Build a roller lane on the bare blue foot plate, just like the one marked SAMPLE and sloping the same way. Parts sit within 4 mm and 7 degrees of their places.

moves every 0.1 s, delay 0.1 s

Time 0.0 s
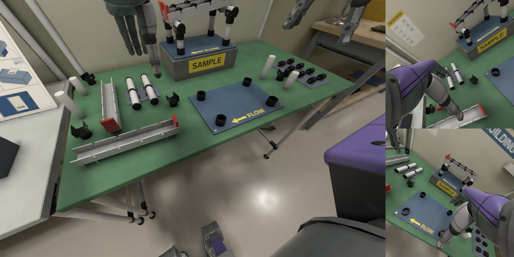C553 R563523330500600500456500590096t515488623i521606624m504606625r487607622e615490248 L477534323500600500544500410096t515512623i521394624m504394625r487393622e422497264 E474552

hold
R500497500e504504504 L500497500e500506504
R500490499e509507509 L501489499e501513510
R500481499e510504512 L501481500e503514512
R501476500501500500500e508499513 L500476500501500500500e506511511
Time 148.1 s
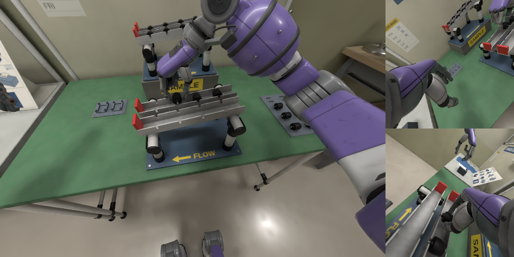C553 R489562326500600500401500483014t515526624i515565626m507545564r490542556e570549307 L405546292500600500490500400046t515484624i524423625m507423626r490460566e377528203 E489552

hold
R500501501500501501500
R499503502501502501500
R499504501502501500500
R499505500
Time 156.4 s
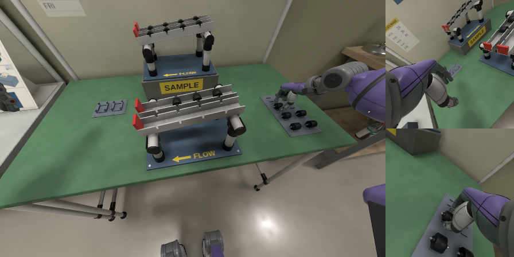C553 R598600358500600500482500598012t515528624i515567626m507544571r490540563e621540263 L405546292500600500490500400046t515484624i524423625m507423626r490460566e377528203 E489552

R499498500m500500497
R497486499500499500500m500500497r500500497
R492472498500497500500
R480465494500492500500m500500497r500501497
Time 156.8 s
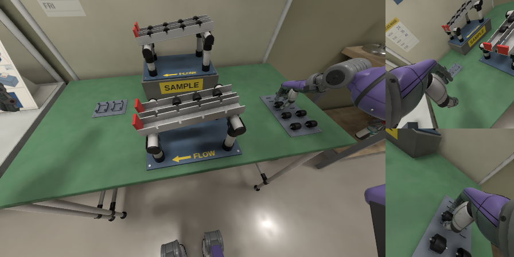C553 R597596358500600500481500598012t515528624i515566625m507544567r490540559e621539263 L405546292500600500490500400046t515484624i524423625m507423626r490460566e377528203 E489552

R466463490500488501500
R458464489500485500500m500500497
R457467489500485500500m500501498r500501499
R456467488500484500500
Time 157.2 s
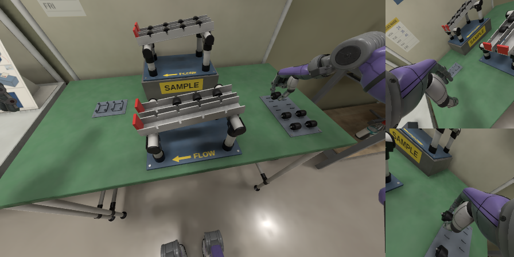C553 R582580354501600501463500593012t515528624i515566625m507544564r490541557e622536263 L405546292500600500490500400046t515484624i524423625m507423626r490460566e377528204 E489552

R456467488499484501500
R456468488499484501500m500500499r500501499
R455466488500484500500
R456466488500484500500
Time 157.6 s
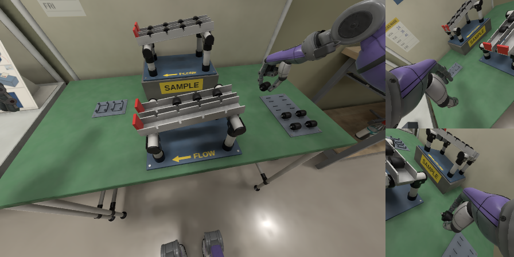C553 R563566349500600500442500582013t515528624i515566625m507545563r490542556e618539270 L405546292500600500490500400046t515484624i524423625m507423626r490460566e377528203 E489552

R457468488499484500500e481502529
R454470487499483500500
R453474488500484500500
R449484486500482501500
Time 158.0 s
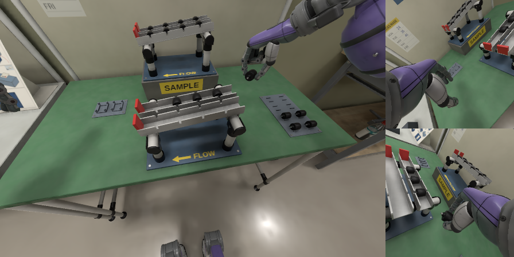C553 R544553343501600500424500566013t515528624i515566625m507545563r490543556e610541282 L405547292500600500490500400046t515484624i524423625m507423626r490460566e377528203 E489552

R447493485500481501500
R446498485499481500500
R445500485499480500500
R445502486500480501500
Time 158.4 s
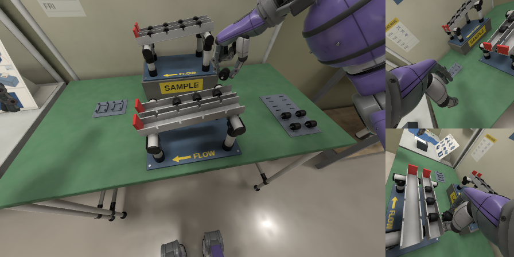C553 R521549337501600500409501542013t515528624i515566625m507545563r490543556e597543295 L405547292500600500490500400046t515484624i524423625m507423626r490460566e377528203 E489552

R446504485500481501500
R448504485500482500500
R446506485500481500500e458499518
R446507486500481501500
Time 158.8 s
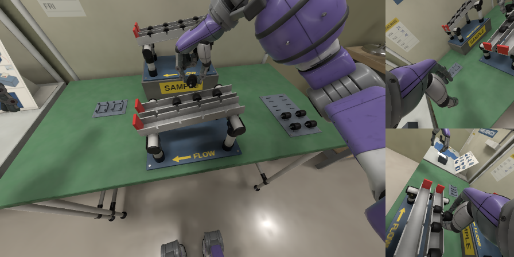C553 R498551331501600500401501514013t515528624i515566625m507545563r490543556e579544305 L405546292500600500490500400046t515484624i524423625m507423626r490460566e377528203 E489552

R448509485500481501500
R456517487500484501500
R465525490500487501500
R479525494501492501500
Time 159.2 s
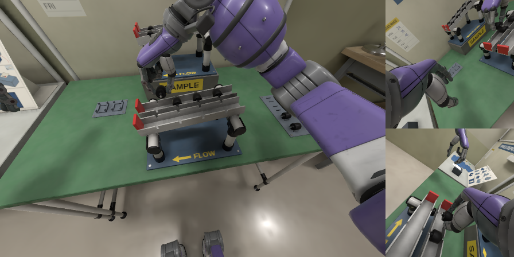C553 R477557325500600499401500488013t515528624i515566625m507545563r490543556e562545310 L405546292500600500490500400046t515484624i524423625m507423626r490460566e377528204 E489552

R493520498
R499511500500500500500
hold
R500500500
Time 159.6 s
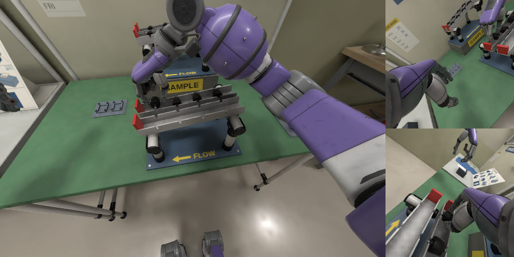C553 R473564324500600500401500483013t515528624i515566625m507545563r490543556e558550310 L405546292500600500490500400046t515484624i524423625m507423626r490460566e377528203 E489552

hold
hold
R500502501501500500500
R500504501502500500500
R500505501
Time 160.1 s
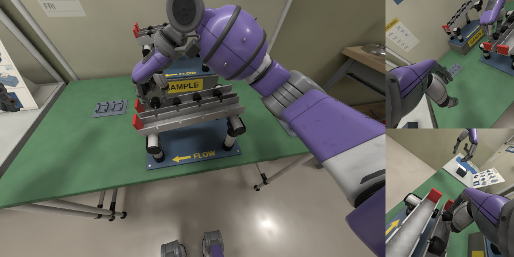C553 R473565324500600501401500483013t515528624i515566625m507545563r490543556e558550309 L405546292500600500490500400046t515484624i524423625m507423626r490460566e377528203 E489552

R500504501501501501500
R500504500
R500504500500500500500
R500505500
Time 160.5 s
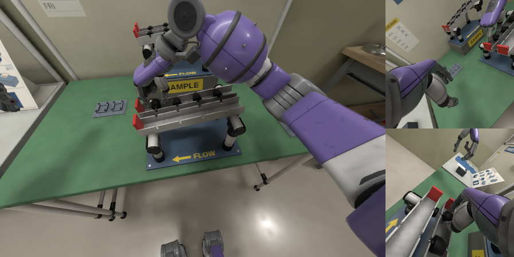C553 R473567324499600502401500484013t515528624i515566625m507545563r490543556e559551309 L405546292500600500490500400046t515484624i524423625m507423626r490460566e377528203 E489552

R500505500
R500505500
R500505500
hold
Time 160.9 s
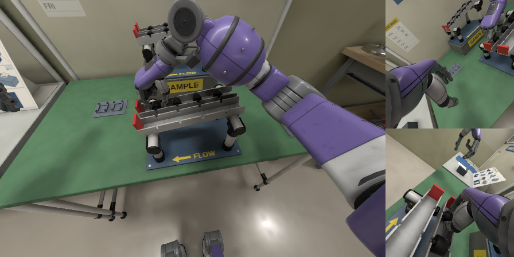C553 R473569324500600502401500484013t515528624i515566625m507545563r490543556e559552309 L405546292500600500490500400046t515484624i524423625m507423626r490460566e377528203 E489552

hold
hold
hold
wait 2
Rt501511497i501489497
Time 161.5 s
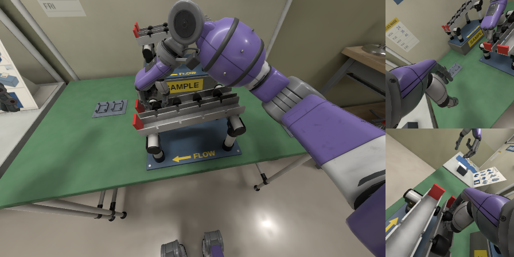C553 R473569324500600502401500484013t515528624i515566625m507545563r490543556e559553309 L405546292500600500490500400046t515484624i524423625m507423626r490460566e377528203 E489552

R500499500t500504499i500496499
Rt500499500i500501500
Rt500499500
Rt500498500i500502500
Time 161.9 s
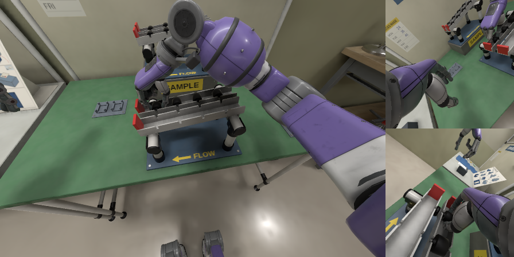C553 R473569324500600502401500484015t515527624i515568626m507545563r490543556e559553309 L405546292500600500490500400046t515484624i524423625m507423626r490460566e377528203 E489552

Rt500498500i500502500
Rt500497500i500503500
Ri500501500m500499503r500499503
Rm500499506r500498506
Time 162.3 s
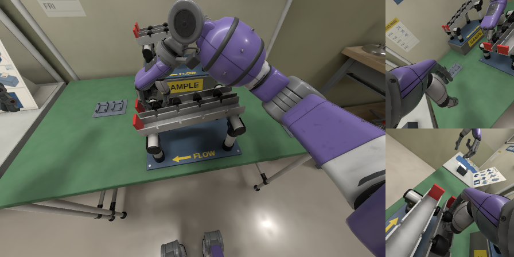C553 R473569324500600502401500484019t515524624i515571626m507545563r490543556e559553309 L405546292500600500490500400046t515484624i524423625m507423626r490460566e377528203 E489552

Rm500500506r500497506
Rm500500506r500499506
Rm500500506r500500504
Rm500499504r500500503
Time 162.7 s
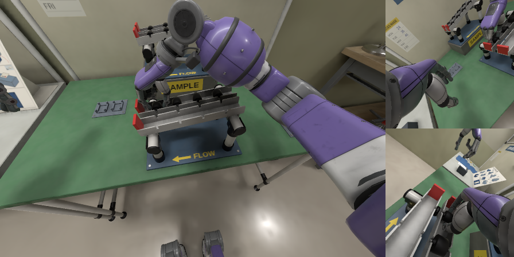C553 R473569324500600502401500484019t515523624i515570626m507544571r490540564e559553309 L405546292500600500490500400046t515484624i524423625m507423626r490460566e377528203 E489552

R500498500t500498500i500502500m499500502r500500502
R500486500t500494500i500506500m499500501
R503473501500501500500
R517468503500506500500
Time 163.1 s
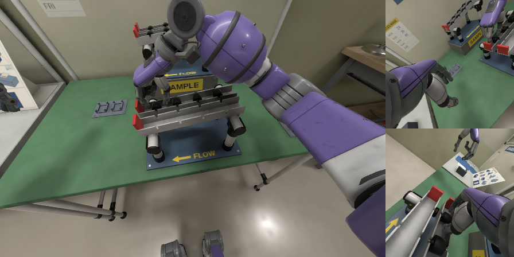C553 R473565324500600502401500484024t515520624i515574626m506543574r490540566e558551309 L405546292500600500490500400046t515484624i524423625m507423626r490460566e377528203 E489552

R533471505500511500500
R545479507500515500500
R550489507499517500500e545494489
R553493508499519500500
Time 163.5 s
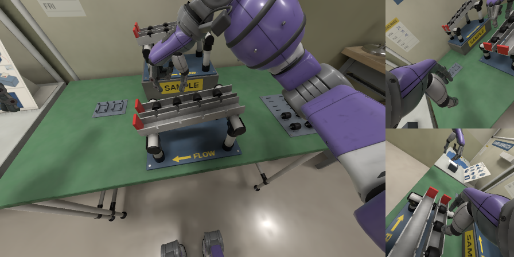C553 R488554327500600502400500502028t515517624i515576626m506543574r490540566e568546309 L405546292500600500490500400046t515484624i524423625m507423626r490460566e377528203 E489552

R553494508499519500500
R554496509500519500500
R554499508500518499500
R555499508499518499500
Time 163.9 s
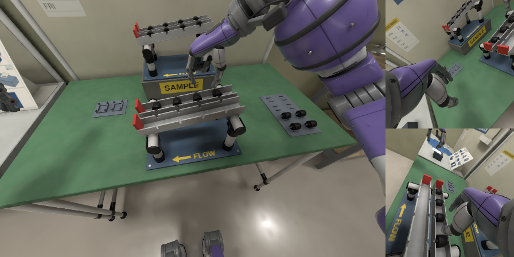C553 R511552330500600502405499530028t515517624i515576626m506543574r490540566e589545300 L405546292500600500490500400046t515484624i524423625m507423626r490460566e377528203 E489552

R554500508499519500500
R553500509499519500500
R554501509500519499500
R554504509500518499500
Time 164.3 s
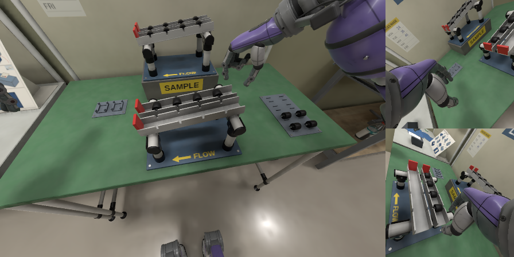C553 R535552334500600501417500556028t515517624i515576626m506543574r490540566e605543287 L405546292500600500490500400046t515484624i524423625m507423626r490460566e377528203 E489552

R552509508500517500500
R550518508500517500500e528482457
R545526507500516500500
R545531507500516500500
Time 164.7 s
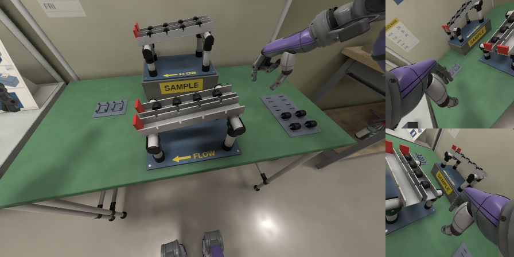C553 R557558337500600501434500575028t515517624i515576626m506543574r490540566e618538270 L405547292500600500490500400046t515484624i524423625m507423626r490460566e377528203 E489552

R544532506500515500500
R543531506500515500500
R543531507500515500500
R545533507500516500500
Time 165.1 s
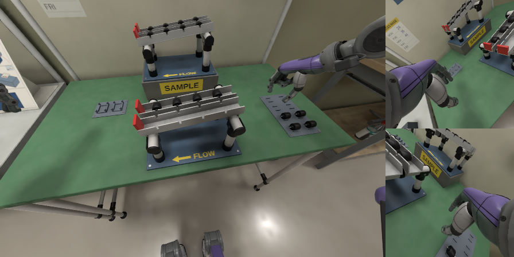C553 R576572340500600500453500588028t515517624i515576626m506543574r490540566e625527256 L405547292500600500490500400046t515484624i524423625m507423626r490460566e377528203 E489552

R545532507500516500500
R542531506500514500500
R538530506500513500500
R527524504500510499500
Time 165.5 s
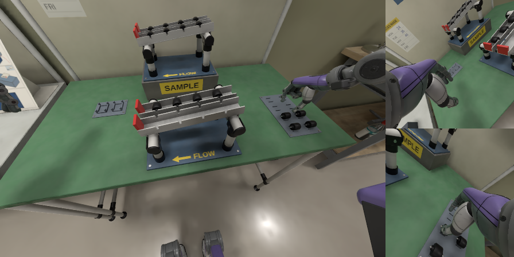C553 R595585343499600500473500596028t515517624i515576626m506543574r490540566e625522251 L405547292500600500490500400046t515484624i524423625m507423626r490460566e377528203 E489552

R515517502500506499500
R507509501
hold
hold
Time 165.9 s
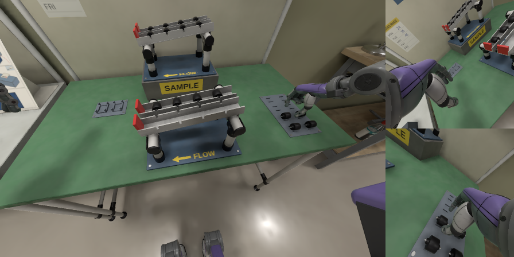C553 R601592344500600500481500598028t515517624i515576626m506543574r490540566e625523252 L405547292500600500490500400046t515484624i524423625m507423626r490460566e377528203 E489552

hold
hold
R499506500500501500500t501504500i500497500
R499512500t501506500i500494500
R500517500500501500500t500506500
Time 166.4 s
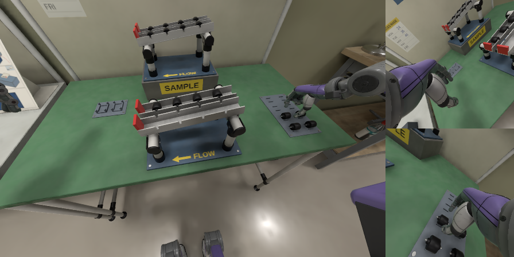C553 R600593344500600500481500598025t515519624i515575626m506543574r490540566e625523252 L405547292500600500490500400046t515484624i524423625m507423626r490460566e377528203 E489552

R501517500t500505500i500494500
R500513500t500504500i500494500
R500509500t500504500i500494500
Rt500504500i500494500
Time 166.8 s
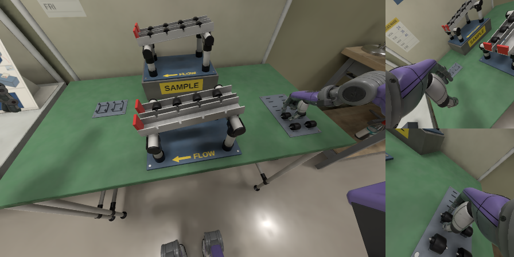C553 R600599344500600500482500598015t515526624i515568626m506543574r490540566e625525253 L405547292500600500490500400046t515484624i524423625m507423626r490460566e377528203 E489552

Rt500501499i500497499
R500500500t500505499i500492498m500500499r500500499
Rt500510497i501488496m501500497r500500497
Rt501513497i502486496
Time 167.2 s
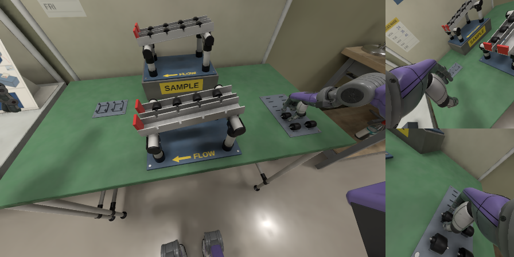C553 R601600344500600500482500598013t515527624i515566626m506543573r490540565e625526253 L405547292500600500490500400046t515484624i524423625m507423626r490460566e377528203 E489552

Rm500500497r500500497
R500498500m500500497r500500497
R497486499500499500500m500500497
R493473497500496500500t501513497m500500497r500500497e501493494
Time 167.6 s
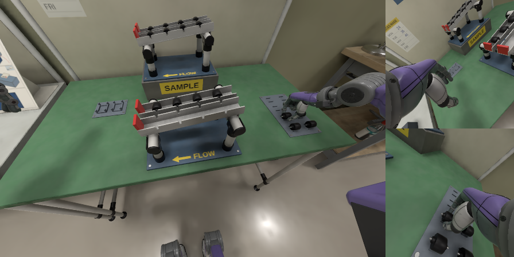C553 R600599344500600500482500598013t515527624i515565625m507543569r490540561e625526253 L405547292500600500490500400046t515484624i524423625m507423626r490460566e377528203 E489552

R483468494500490500500
R473469491500484500500m500500497r500501497
R468471489500481500500
R467473489500481501500m500500497r500501498
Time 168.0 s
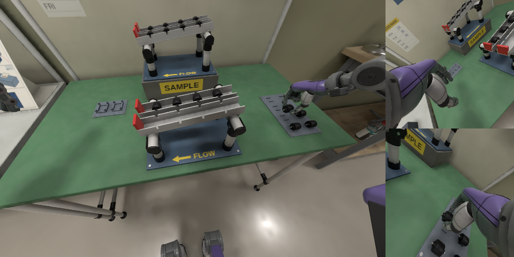C553 R592586341501600500465500594013t515527624i515565625m507544566r490541558e626522250 L405546292500600500490500400046t515484624i524423625m507423626r490460566e377528203 E489552

R467475489500481501500
R467475489499480500500
R468476489499481500500m500501499r500501499
R468476489500481501500
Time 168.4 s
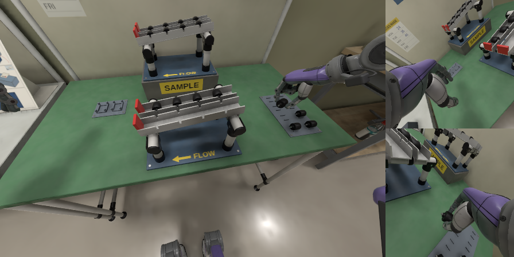C553 R578575336501600500440500580013t515527624i515565625m507544563r490542557e625522251 L405547292500600500490500400046t515484624i524423625m507423626r490460566e377528203 E489552

R468475489500481501500
R467475489499481500500
R468476489499481500500
R468475489500481500500
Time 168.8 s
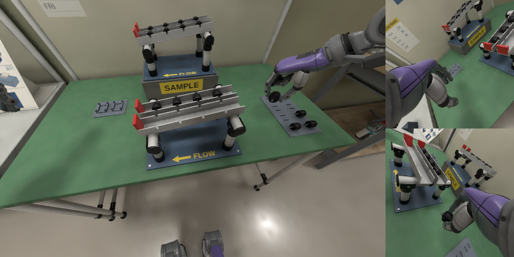C553 R564564331500600500420500559013t515527624i515565625m507544563r490542556e624528257 L405547292500600500490500400046t515484624i524423625m507423626r490460566e377528204 E489552

R468475489500481500500
R467476489499481501500
R467480490499481501500
R467484489499481500500e479509534
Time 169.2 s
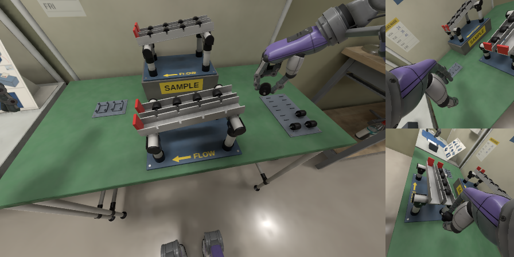C553 R550553326500600500406500534013t515527624i515565625m507544563r490542556e619537270 L405547292500600500490500400046t515484624i524423625m507423626r490460566e377528203 E489552

R468491489500482500500e479508529
R467495489500481500500e477508529
R467499489499481500500
R468502489499481500500
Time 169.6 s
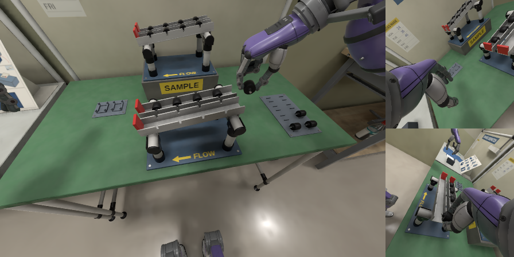C553 R535550321500600500400500506013t515527624i515565625m507544563r490542556e609541283 L405547292500600500490500400046t515484624i524423625m507423626r490460566e377528203 E489552

R471508490500483500500
R474516491500485501500
R484520494500491501500 L500500500
R494518498500496500500
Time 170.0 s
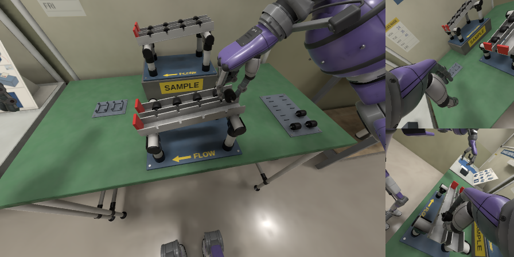C553 R524554317500600500402500482013t515527624i515565625m507544563r490542556e600545292 L405546292500600500490500400046t515484624i524423625m507423626r490460566e377528203 E489552

R500510499
R500503500
R500500500
hold
hold
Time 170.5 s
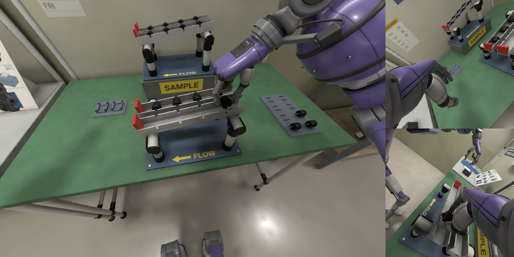C553 R523558317500600500402500481013t515527624i515565625m507544563r490542556e599547292 L405546292500600500490500400046t515484624i524423625m507423626r490460566e377528203 E489552

R500502501501501500500
R499504501502502501500
R499505501502502501500
R499504501
R499504500
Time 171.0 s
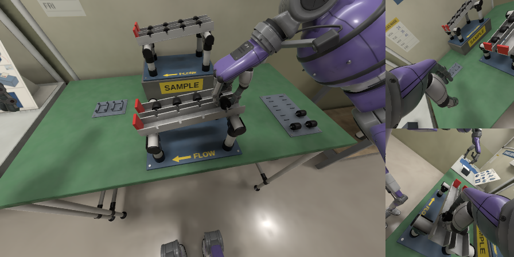C553 R523559317499600502401500483013t515527624i515565625m507544563r490542556e600548291 L405546292500600500490500400046t515484624i524423625m507423626r490460566e377528203 E489552

R500505500
R500505500
R500505500
R500505500
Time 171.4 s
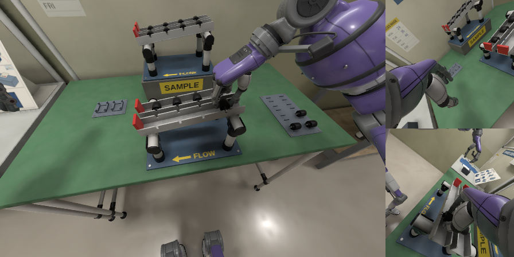C553 R522561317499600502401500483013t515527624i515565625m507544563r490542556e600549290 L405546292500600500490500400046t515484624i524423625m507423626r490460566e377528203 E489552

R500505500
hold
hold
hold
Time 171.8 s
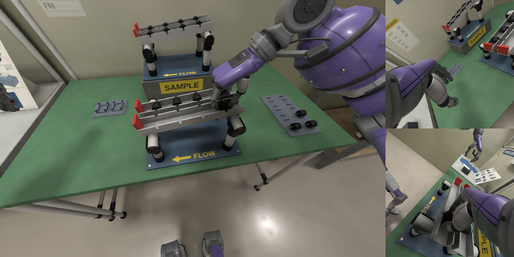C553 R522563317499600502401500483014t515527624i515566626m507544563r490542556e601550290 L405546292500600500490500400046t515484624i524423625m507423626r490460566e377528203 E489552

Rt501507499i501494499
R500500500t501500500i500499500
Rt500499500i500501500
R500500500t500498500i500501500
Rt500498500i500502500
Rt500498500i500503500
Rt500498500
Rm500499505r500499504
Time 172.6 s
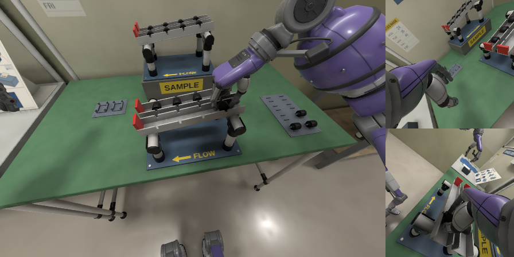C553 R522563317499600502401500483018t515524624i515569626m507544563r490542556e601550290 L405546292500600500490500400046t515484624i524423625m507423626r490460566e377528203 E489552

R500498500i500501500m500499506r500499505
R501487500t500494500i500506500m500500506r500499505
R503475501500502500500m500500506r500499506
R514473505500507500500m500500505r500499505
